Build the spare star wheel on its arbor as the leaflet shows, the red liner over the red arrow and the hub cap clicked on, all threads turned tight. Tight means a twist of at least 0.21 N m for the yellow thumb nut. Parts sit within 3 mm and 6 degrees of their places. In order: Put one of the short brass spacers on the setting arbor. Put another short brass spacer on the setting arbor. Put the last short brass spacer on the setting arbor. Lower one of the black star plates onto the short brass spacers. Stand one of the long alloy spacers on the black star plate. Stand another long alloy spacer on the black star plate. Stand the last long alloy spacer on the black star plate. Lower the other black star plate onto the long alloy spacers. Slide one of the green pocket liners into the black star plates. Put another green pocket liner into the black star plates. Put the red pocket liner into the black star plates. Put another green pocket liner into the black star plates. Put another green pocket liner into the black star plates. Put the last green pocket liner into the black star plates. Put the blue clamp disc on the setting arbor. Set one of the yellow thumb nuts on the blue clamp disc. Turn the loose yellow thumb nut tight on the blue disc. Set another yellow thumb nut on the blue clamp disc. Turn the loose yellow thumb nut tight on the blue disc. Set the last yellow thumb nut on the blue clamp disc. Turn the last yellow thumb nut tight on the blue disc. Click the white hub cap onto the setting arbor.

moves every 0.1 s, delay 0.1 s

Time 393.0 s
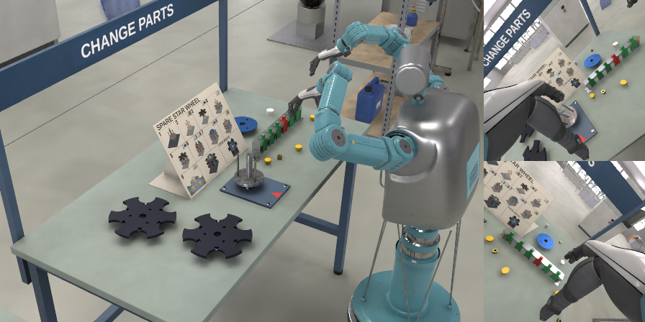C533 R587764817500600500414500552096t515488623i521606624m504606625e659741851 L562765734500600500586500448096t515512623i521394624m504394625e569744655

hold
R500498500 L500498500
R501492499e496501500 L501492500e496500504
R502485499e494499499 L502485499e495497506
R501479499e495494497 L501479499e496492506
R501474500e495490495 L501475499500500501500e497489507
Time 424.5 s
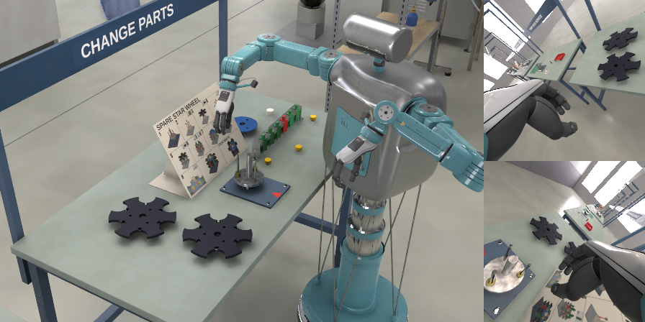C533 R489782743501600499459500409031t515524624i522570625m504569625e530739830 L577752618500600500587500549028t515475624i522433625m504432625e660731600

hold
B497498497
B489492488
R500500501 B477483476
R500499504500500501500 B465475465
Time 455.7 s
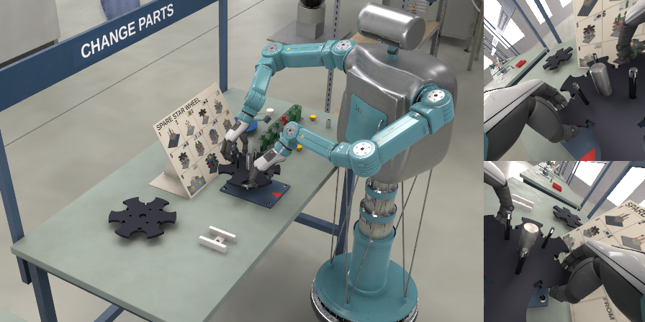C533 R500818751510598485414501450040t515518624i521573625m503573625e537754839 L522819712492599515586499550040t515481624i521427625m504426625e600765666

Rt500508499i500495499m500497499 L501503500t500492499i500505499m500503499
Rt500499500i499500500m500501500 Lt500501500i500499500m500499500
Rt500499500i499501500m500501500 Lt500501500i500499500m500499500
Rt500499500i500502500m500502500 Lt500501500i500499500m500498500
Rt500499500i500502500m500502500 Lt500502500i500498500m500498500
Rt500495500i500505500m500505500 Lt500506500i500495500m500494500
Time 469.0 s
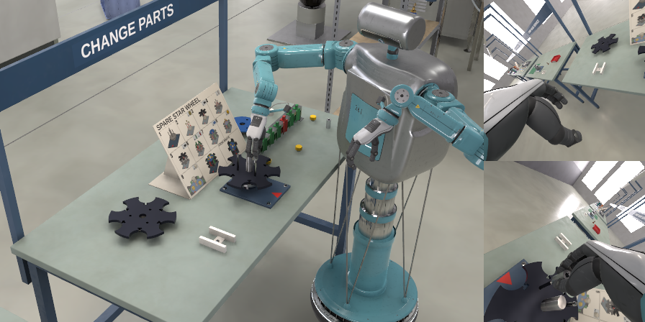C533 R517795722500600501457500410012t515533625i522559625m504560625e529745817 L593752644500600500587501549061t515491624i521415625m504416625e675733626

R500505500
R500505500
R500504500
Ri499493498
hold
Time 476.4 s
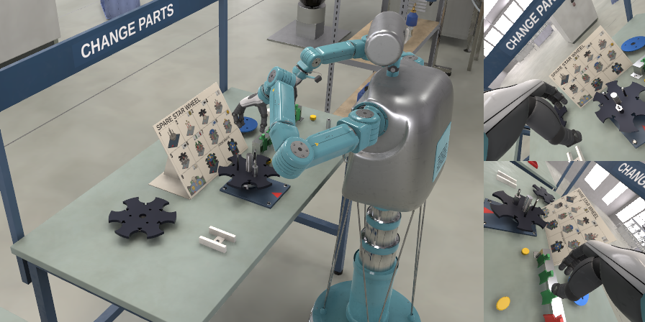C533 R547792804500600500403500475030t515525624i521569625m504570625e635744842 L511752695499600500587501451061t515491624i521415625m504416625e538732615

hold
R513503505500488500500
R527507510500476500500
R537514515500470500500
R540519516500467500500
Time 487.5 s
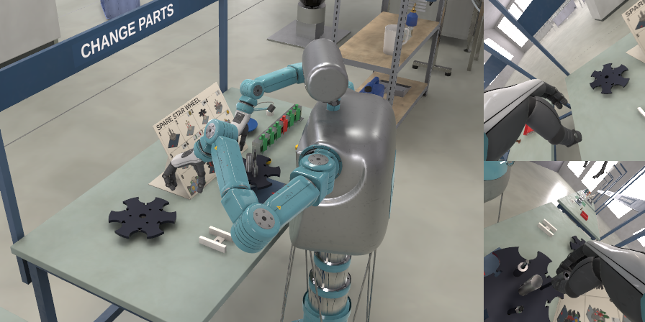C533 R501797731500600500442500419011t515532624i522557625m504558625e573745790 L465752609499600500596501474061t515491624i521415625m504416625e511733538

R500501500
hold
hold
R500505500
R500512500
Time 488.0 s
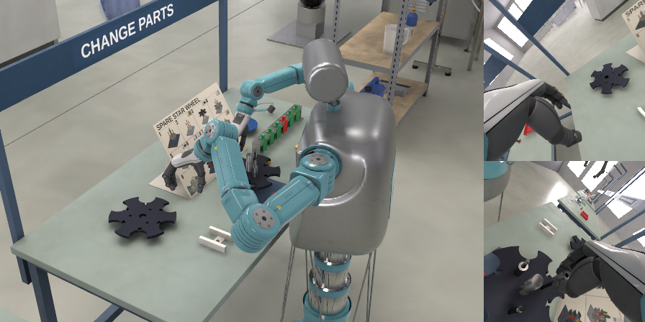C533 R501798731500600500442500419011t515532624i522557625m504558625e573745790 L465752609499600500596501474061t515491624i521415625m504416625e511733538

R500521500
R500527500
R500527500
R500523500
R500516500
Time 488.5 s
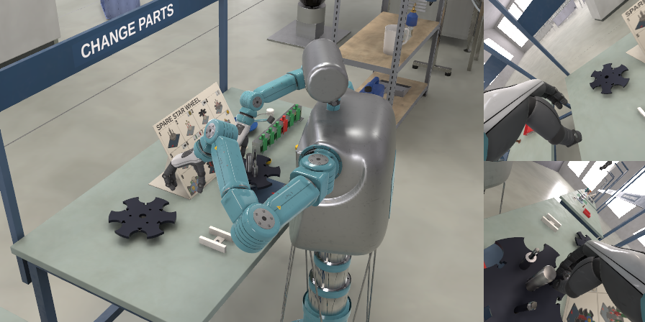C533 R501810731500600500442500419011t515532624i522557625m504558625e572749790 L465752609499600500596501474061t515491624i521415625m504416625e511733538

R500509499t501509498i499494498
Rt500503499i500498499m500499499
R500501500t500499500i500501500m500501500
Rt500499500i500502500m500502500
Rt500499500i500502500m500502500
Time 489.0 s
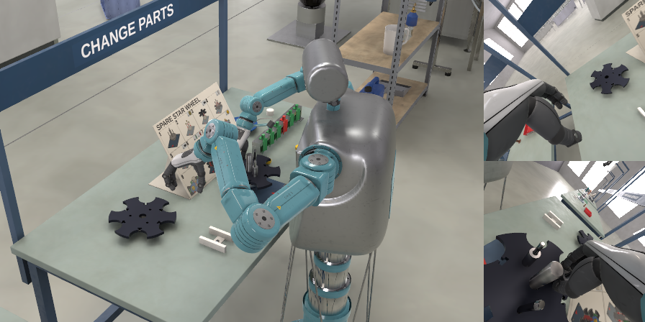C533 R501813731500600500442500419014t515530624i522558625m504559625e572751789 L465752609499600500596501474061t515491624i521415625m504416625e511733538

Rt500498500i500502500m500503500
Rt500495500i500507500m500507500
Rt500495500i499509500m500507500
Rt500498500i499507500
hold
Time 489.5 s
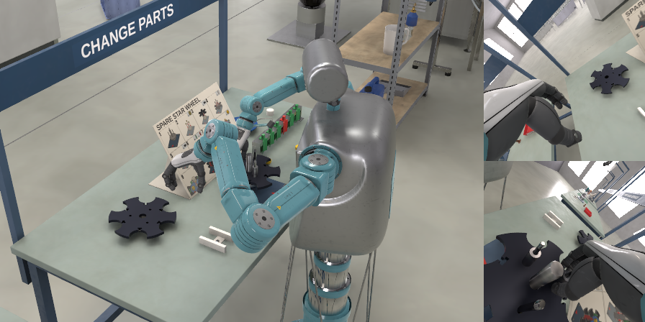C533 R501813731500600500442500419027t515525624i522566625m504566625e572751789 L465752609499600500596501474061t515491624i521415625m504416625e511733538

Rt500501500m500501500
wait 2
R500490500
R500478500
R500464500
R499456502t500499500i500501500m500502500
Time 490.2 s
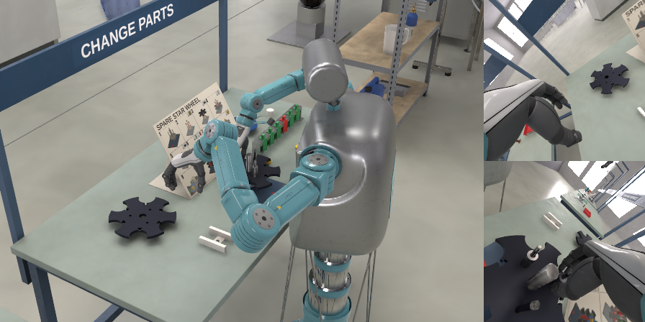C533 R501809731500600500442500419027t515526624i521568625m504568625e572749790 L465752609499600500596501474061t515491624i521415625m504416625e511733538

R496461516500501500500
R492471531500502500500i500501500
R488481541500504500500t500499500e510489503
R486488546500506500500
R486495549500509500500
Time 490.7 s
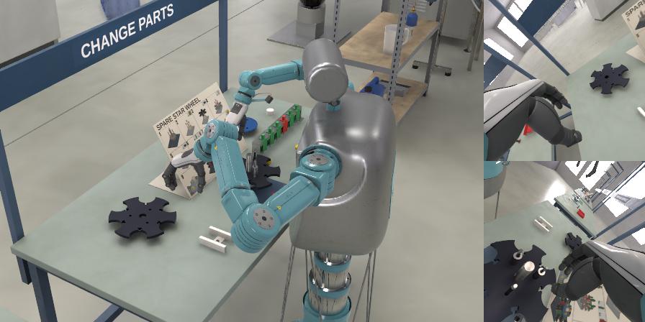C533 R498791742500600500439500421030t515525624i521569625m504570625e576743791 L465752609499600500596501474061t515491624i521415625m504416625e511733538

R486498550500510500500
R487500550501511500500
R487500548501511500500
R489500539500509500500
R492500527500506500500
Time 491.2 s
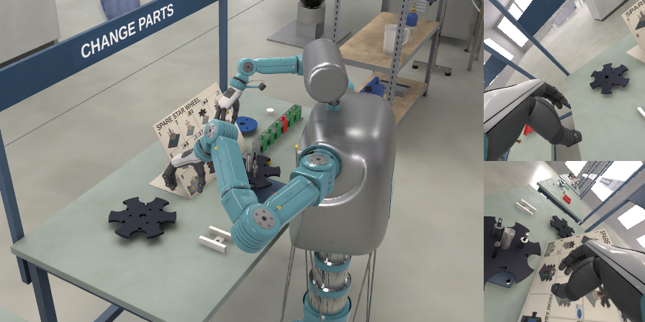C533 R491790768500600500426500433030t515524624i521569625m504570625e578742791 L465752609499600500596501474061t515491624i521415625m504416625e511733538

R496500514501503500500
hold
hold
R500500500
B500499499
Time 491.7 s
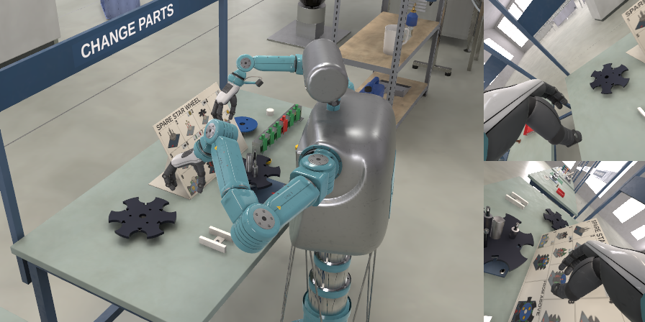C533 R489790776500600500422500437030t515524624i521569625m504570625e577742791 L465752609499600500596501474061t515491624i521415625m504416625e511733538

B498497492
B494492480
B490486465
B487480452
B484477442
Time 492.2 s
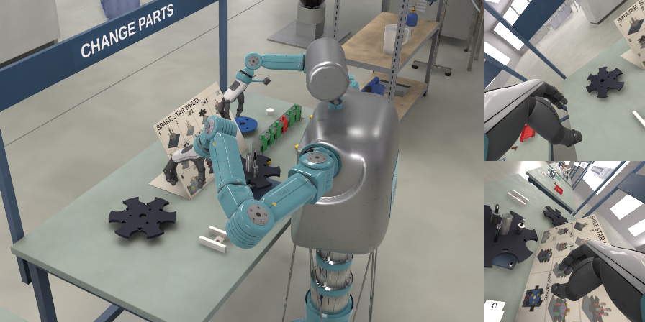C533 R499790783500600500419500442030t515524624i521569625m504570625e588742794 L465752618500600500595500468061t515491624i521415625m504416625e507733545

B482474435
B481473430
B480472428
B480473430
B482475436
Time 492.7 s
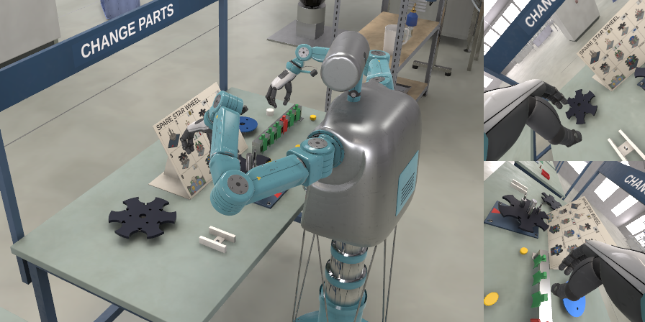C533 R548790810500600500407500464030t515524624i521569625m504570625e636742798 L474752659500600500584500445061t515491624i521415625m504416625e496733577

B485478444
B488482454
B491487467
B495492481
hold
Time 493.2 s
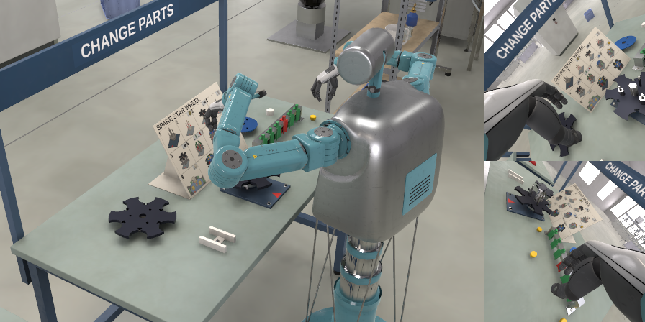C533 R591790822500600500401500483030t515524624i521569625m504570625e675742793 L488752688499600500571500430061t515491624i521415625m504416625e493733604

hold
hold
R500500500
hold
hold
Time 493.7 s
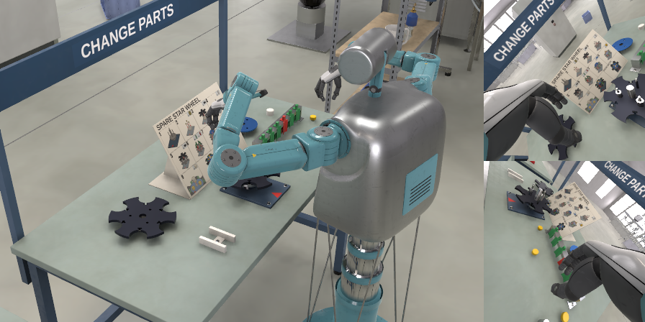C533 R592790822500600500401500484030t515524624i521569625m504570625e676742792 L489752689500600500571501429061t515491624i521415625m504416625e493733605

hold
hold
hold
R502507505500501500500
R503516511500502500500
R505528518500504500500
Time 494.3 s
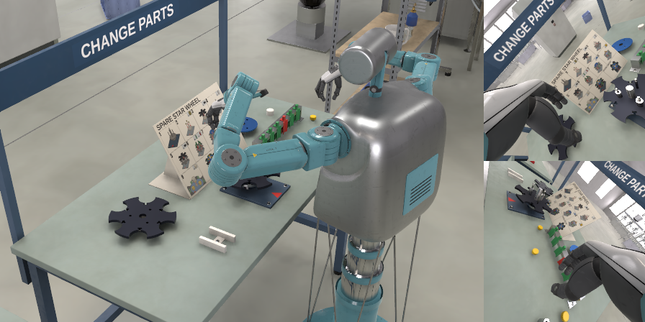C533 R593791823500600500401500485030t515524624i521569625m504570625e676743792 L489752689500600500571501429061t515491624i521415625m504416625e493733605

R506536524500505500500
R508540527500506500500
R508541527500506500500
R508541527501506500500
R507539526501506500500
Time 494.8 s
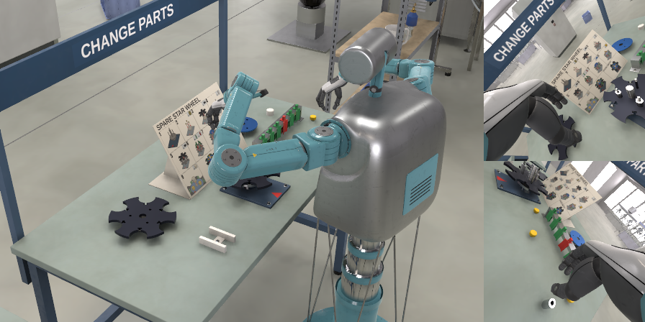C533 R596809835500600499400500493030t515524624i521569625m504570625e672749793 L489752690500600500571501429061t515491624i521415625m504416625e493733605

R506531521501505500500
R504521515500503500500
R502510507
hold
R500500501501501500500
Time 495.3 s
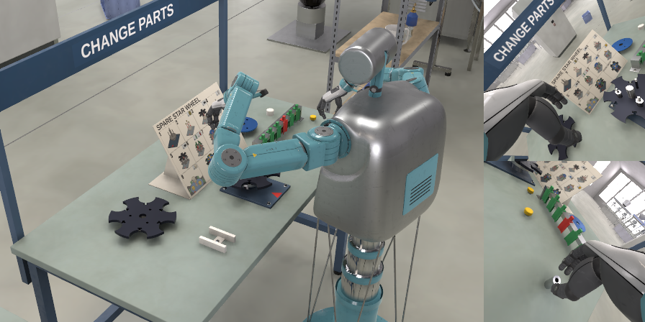C533 R599823845500600499400500500030t515524624i521569625m504570625e664756794 L489752690500600500571501429061t515491624i521415625m504416625e493733605

hold
hold
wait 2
R500499499
hold
R499499500
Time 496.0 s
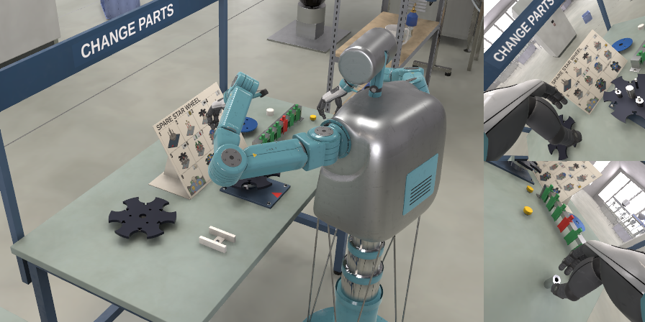C533 R599823845500600500400500501030t515524624i521569625m504570625e665756794 L489752690500600500571501429061t515491624i521415625m504416625e493733606

hold
hold
hold
R500504500
R500509500
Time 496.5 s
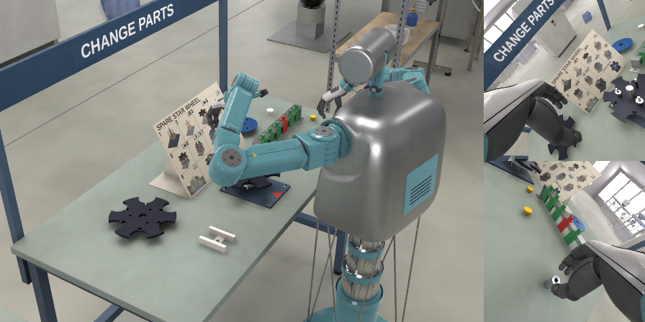C533 R599823845500600500400500501030t515524624i521569625m504570625e665756794 L489752690500600500571501429061t515491624i521415625m504416625e493733606

R500516500
R500520500e492506500
R500518499
R500511500
R500506500
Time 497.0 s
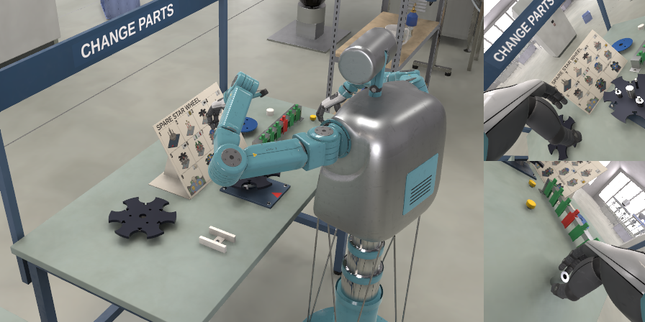C533 R599831845500600500400500501030t515524624i521569625m504570625e662759794 L489752690500600500571501429061t515491624i521415625m504416625e493732605

hold
R500500500
hold
Rt500503500i500497500m500498500
Rt500505500i500495500m500495500
Ri500495500
Rt500504500i500495500m500495500
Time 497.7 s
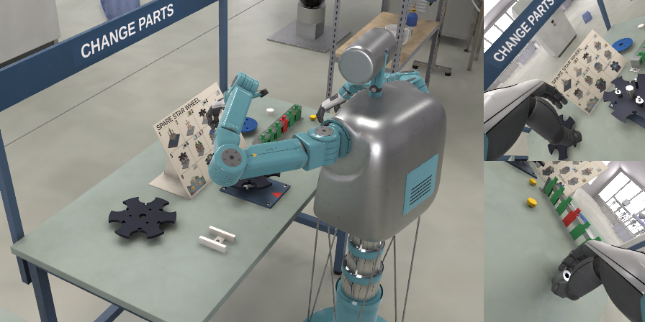C533 R599832845500600500400500501026t515527624i521566625m504568625e661760793 L489752690500600500571501429061t515491624i521415625m504416625e493732605

Rt500504500i500495500m500495500
Rt500504500i500495500m500495500
Rt500504500i500494500m500495500
Rt500499500i500494500m501500500
Rt500503499i500498499m500499499
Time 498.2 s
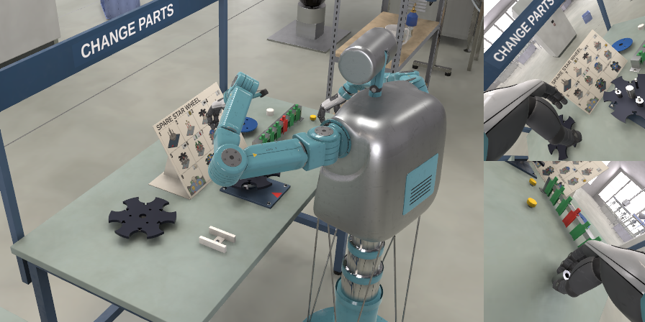C533 R599832845500600500400500501014t515531625i521559626m504561626e661760793 L489752690500600500571501429061t515491624i521415625m504416625e493732605

Rt501509498i499497498m500498499
Rt501510497
Rt501507498
Rt500507498i500495498m500497499
hold
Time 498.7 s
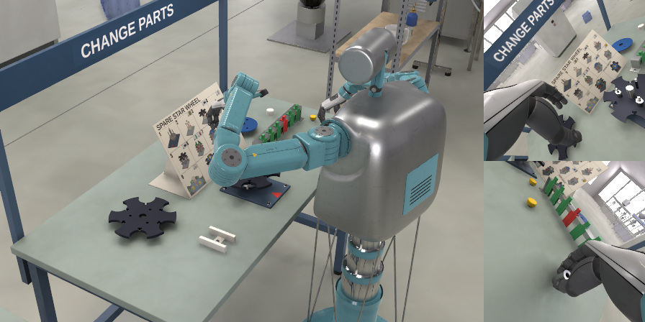C533 R599832845500600500400500501012t516533624i521559625m504561625e661760793 L489752690500600500571501429061t515491624i521415625m504416625e493732605

hold
hold
R500498500
R500490500
R499479499
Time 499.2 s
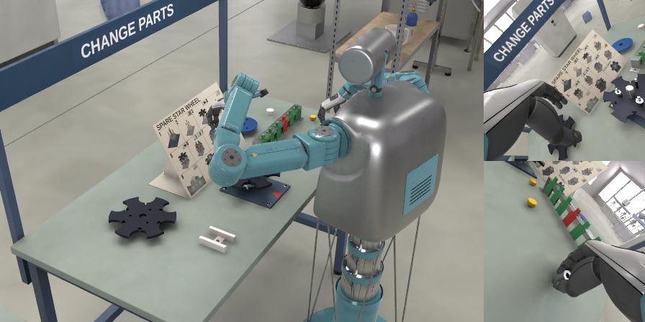C533 R599832845500600500400500501012t515533624i521558625m504561625e662759793 L489752690500600500571501429061t515491624i521415625m504416625e493732605

R496467493500504500500
R492461487500508500500
R488460480500513500500
R485461474499516500500t500509497m501496498
R483462472499517500500t500510497i499494498
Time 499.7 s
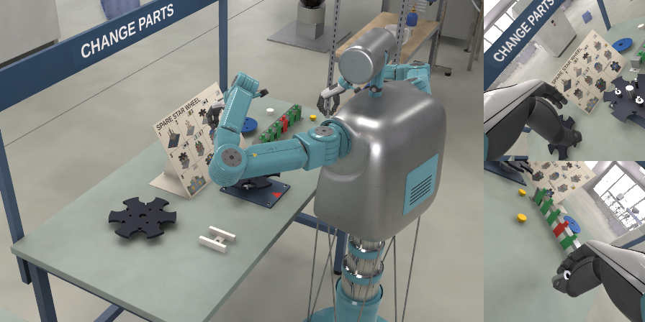C533 R596815840500600501401500512012t515533624i521558625m504561625e671751793 L489752690500600500571501429061t515491624i521415625m504416625e493732605

R482463472499518500500
R483463472499518500500
R484464473499517501500m500495498
R487471478499514501500
R491481485500510500500
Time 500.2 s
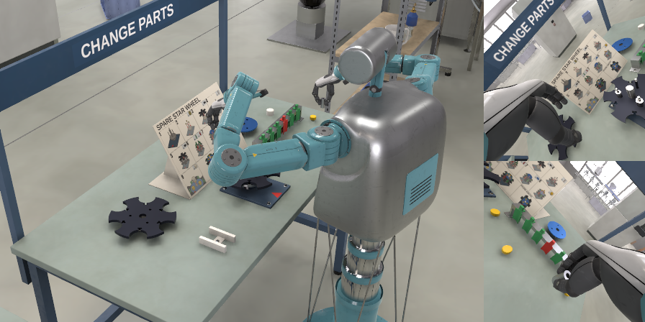C533 R587796825500600500409500542012t515533624i521558625m504561625e677743792 L489752690500600500571501429061t515491624i521415625m504416625e493732605

R495491493
R498497498499501500500
hold
hold
hold
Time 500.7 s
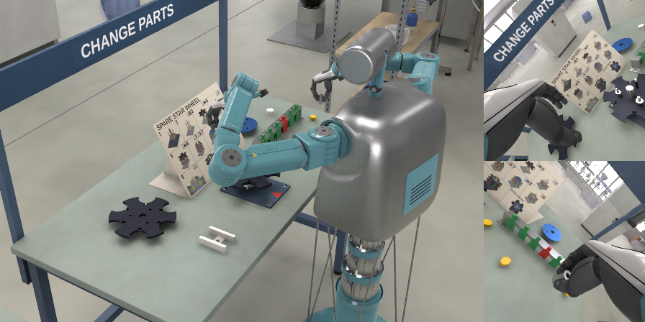C533 R584790821500600500413500550012t515533624i521558625m504561625e676742792 L489752690500600500570501429061t515491624i521415625m504416625e493732605

R500500500 B500505500
B499513500
B498523500
B497532500
B496540499
